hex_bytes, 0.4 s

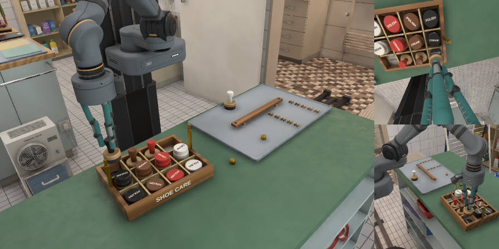R -242 462 674, 1 100 1, -34 2 -94, 25. Base. Camera 602, -3 53 85, 100 5 0

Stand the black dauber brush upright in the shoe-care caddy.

7E9822917800800800D41800800800
